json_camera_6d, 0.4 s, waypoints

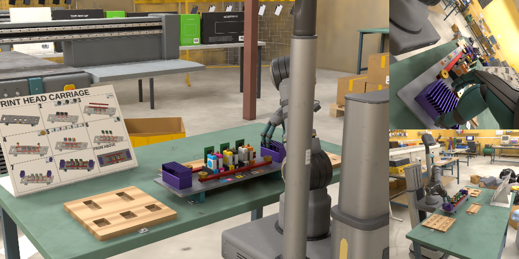R 261 40 1621, -7 93 36, -82 15 -55, 62, tips 13 1 105, 20 77 105, 5 76 106. Base. Camera 1390, -1 -97 -26
{"arm": {"position": [0.261, 0.040, 1.621], "rotation": [0.571, 0.329, -0.752, -0.819, 0.153, -0.554], "gripper": 0.062, "thumb": [0.013, 0.001, 0.105], "index": [0.020, 0.077, 0.105], "middle": [0.005, 0.076, 0.106]}, "base": [0.000, 0.000, 0.000]}

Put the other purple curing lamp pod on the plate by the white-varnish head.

{"arm": {"position": [0.264, 0.030, 1.556], "rotation": [0.429, 0.339, -0.837, -0.902, 0.108, -0.419], "gripper": 0.062, "thumb": [0.013, 0.001, 0.105], "index": [0.020, 0.077, 0.105], "middle": [0.005, 0.077, 0.106]}, "base": [0.000, 0.000, 0.000]}
